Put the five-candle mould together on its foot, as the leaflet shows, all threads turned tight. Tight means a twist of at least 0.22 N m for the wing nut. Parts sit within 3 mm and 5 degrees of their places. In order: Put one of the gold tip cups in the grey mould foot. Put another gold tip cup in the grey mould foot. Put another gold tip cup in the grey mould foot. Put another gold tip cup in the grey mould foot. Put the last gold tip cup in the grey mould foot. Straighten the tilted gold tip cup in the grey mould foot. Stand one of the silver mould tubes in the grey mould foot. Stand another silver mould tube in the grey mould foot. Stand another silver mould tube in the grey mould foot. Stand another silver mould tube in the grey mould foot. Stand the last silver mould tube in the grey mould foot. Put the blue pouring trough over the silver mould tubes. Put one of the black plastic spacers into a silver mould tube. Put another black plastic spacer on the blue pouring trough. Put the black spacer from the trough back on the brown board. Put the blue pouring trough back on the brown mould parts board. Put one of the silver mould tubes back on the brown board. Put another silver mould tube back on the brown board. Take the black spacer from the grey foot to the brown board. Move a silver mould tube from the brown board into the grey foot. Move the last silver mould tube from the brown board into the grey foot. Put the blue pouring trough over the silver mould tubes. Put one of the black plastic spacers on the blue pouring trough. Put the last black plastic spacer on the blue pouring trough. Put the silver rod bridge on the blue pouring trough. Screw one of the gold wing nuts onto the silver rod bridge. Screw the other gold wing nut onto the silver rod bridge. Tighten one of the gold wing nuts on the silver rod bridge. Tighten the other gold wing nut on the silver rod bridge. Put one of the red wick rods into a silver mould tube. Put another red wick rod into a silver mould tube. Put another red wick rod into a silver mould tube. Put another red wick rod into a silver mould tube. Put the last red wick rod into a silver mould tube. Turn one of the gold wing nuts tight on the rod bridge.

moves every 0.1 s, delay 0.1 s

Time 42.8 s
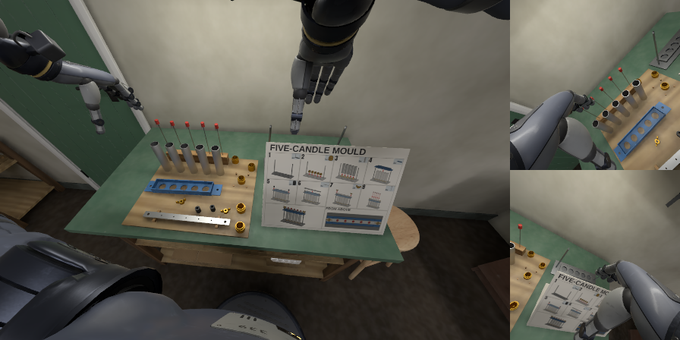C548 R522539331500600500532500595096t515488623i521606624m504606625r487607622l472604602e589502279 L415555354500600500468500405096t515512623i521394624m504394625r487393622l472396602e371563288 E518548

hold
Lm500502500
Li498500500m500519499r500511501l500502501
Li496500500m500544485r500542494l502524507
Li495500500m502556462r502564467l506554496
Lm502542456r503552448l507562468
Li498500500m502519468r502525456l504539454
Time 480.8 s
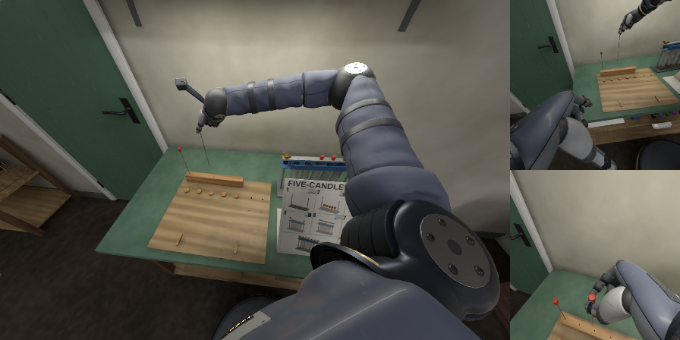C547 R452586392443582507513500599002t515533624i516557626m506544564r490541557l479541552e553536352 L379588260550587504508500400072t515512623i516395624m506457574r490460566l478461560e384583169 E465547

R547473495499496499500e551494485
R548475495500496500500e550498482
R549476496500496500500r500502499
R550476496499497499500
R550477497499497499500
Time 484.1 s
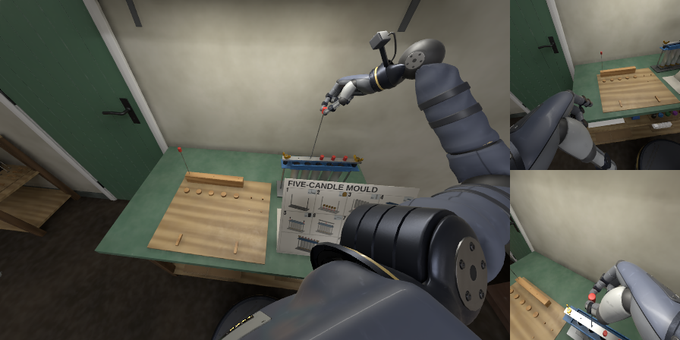C547 R556564382445583492490502599002t516534624i516557626m506545563r490543556l478542551e618568302 L379589260550587504508500400072t515512623i516395624m506457574r490460566l478461560e384583169 E465547

R500505500
R500504500
hold
R500503500
hold
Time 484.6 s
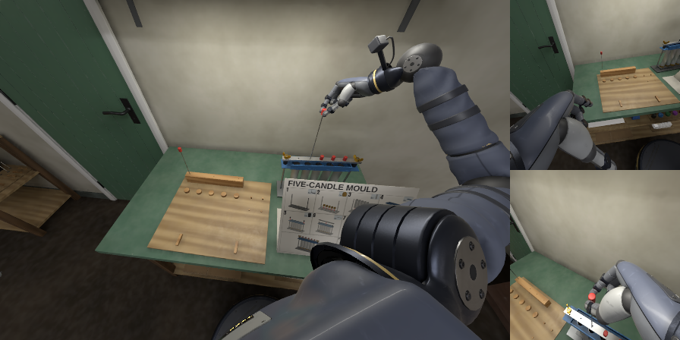C547 R556565382445583493490502599002t516534624i516557625m506545563r490543556l478542551e618568302 L379589260550587504508500400072t515512623i516395624m506457574r490460566l478461560e385583170 E465547

hold
R501499500
R501496500
R500493501
R499492500
R498495501
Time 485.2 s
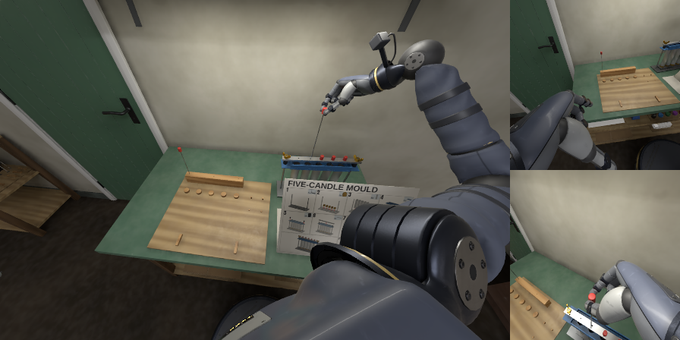C547 R556564382445583492490502599002t516534624i516557626m506545563r490543556l478542551e618567302 L379589260550587504508500400072t515512623i516395624m506457574r490460566l478461560e384583169 E465547

R496498502
R495500502
R495500502
hold
hold
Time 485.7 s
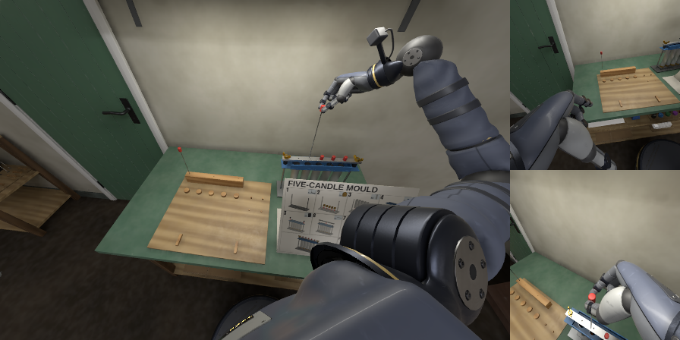C547 R554563383445583492490503599002t516534624i516557626m506545563r490543556l478542551e617566304 L379589260550587504508500400072t515512623i516395624m506457574r490460566l478461560e385583169 E465547

hold
R503501502e499504501
R505502503
R505502503
R504502502
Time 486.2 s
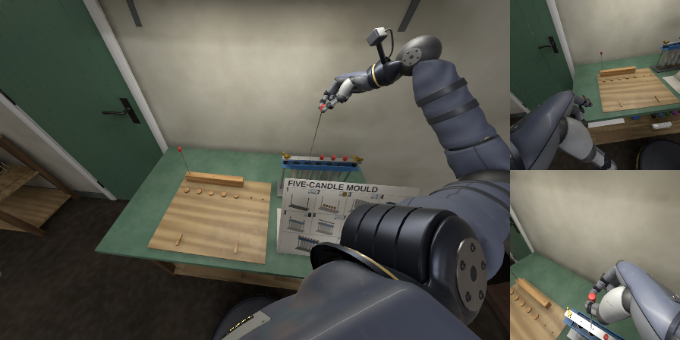C547 R555563384445583492490502599002t516534624i516557626m506545563r490543556l478542551e617566304 L379588260550587504508500400072t515512623i516395624m506457574r490460566l478461560e384583169 E465547

R503502501t500511497
R501502500
R500503500
R500504500
R500505500
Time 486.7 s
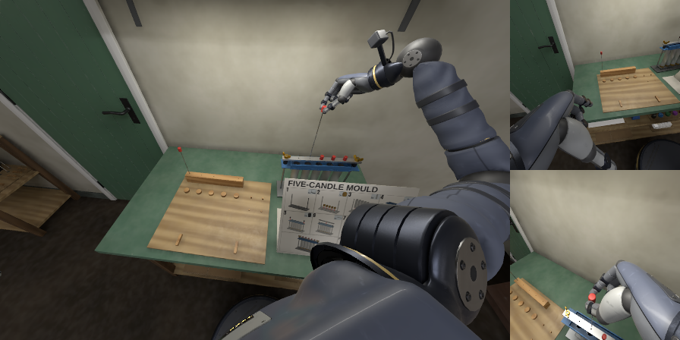C547 R556564385445583492490502599002t515533624i516557626m506545563r490543556l478542551e617567304 L379588260550587504508500400072t515512623i516395624m506457574r490460566l478461560e384583169 E465547

R500505500
hold
hold
hold
hold
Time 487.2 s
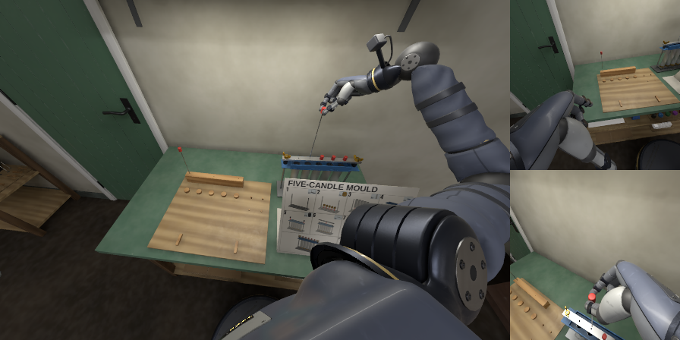C547 R557565385445583493490502599002t516533624i516557625m506545563r490543556l478542551e618567303 L379588260550587504508500400072t515512623i516395624m506457574r490460566l478461560e385583170 E465547

R500501501
R500499501
R500498500
R500497500
R500497500
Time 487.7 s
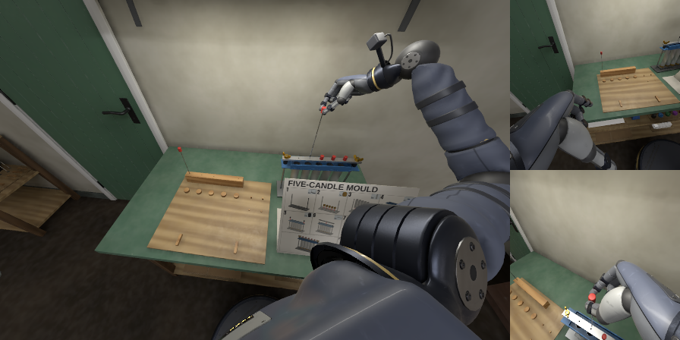C547 R556565385445583492490503599002t515533624i516557625m506545563r490543556l478542551e617567303 L379588260550587504508500400072t515512623i516395624m506457574r490460566l478461560e384583169 E465547

R500497500
hold
R500499500
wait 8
R500500499
R500500498
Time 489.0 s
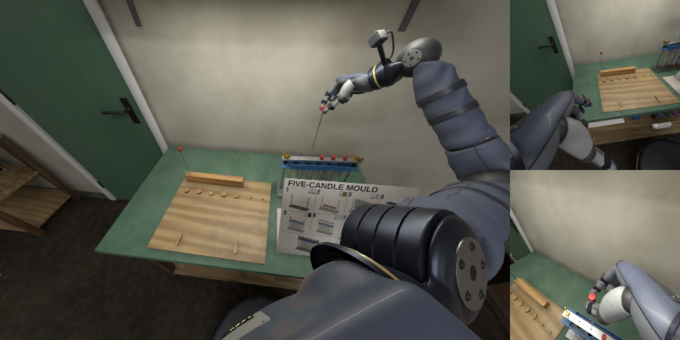C547 R556564385445583492490502599002t515533624i516557625m506545563r490543556l478542551e617566304 L379588260550587504508500400072t515512623i516395624m506457574r490460566l478461560e384583169 E465547

R500500497
R500500497
R500500498
R500500498
Rt502512496i502490497
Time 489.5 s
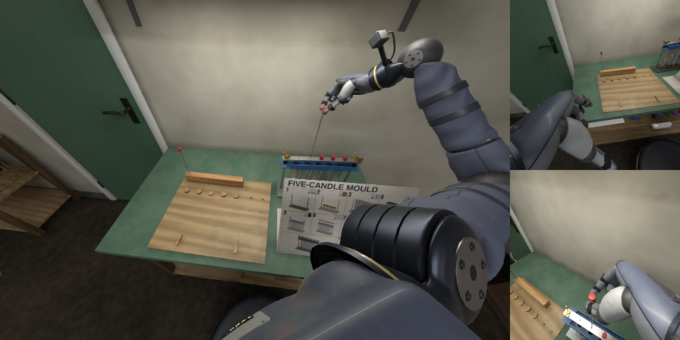C547 R556564384445583492490502599002t515533624i516557625m506545563r490543556l478542551e618567303 L379588260550587504508500400072t515512623i516395624m506457574r490460566l478461560e384583169 E465547

hold
hold
hold
hold
R500500501t502515495i502484494
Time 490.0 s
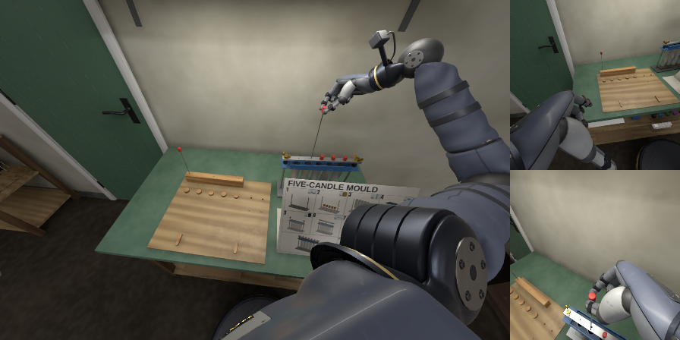C547 R556564383445583492490502599002t516534624i517558626m506545563r490543556l478542551e618567303 L379588260550587504508500400072t515512623i516395624m506457574r490460566l478461560e384583169 E465547

Ri502483493
R500500502t502517494i502482493
R500500502
hold
hold
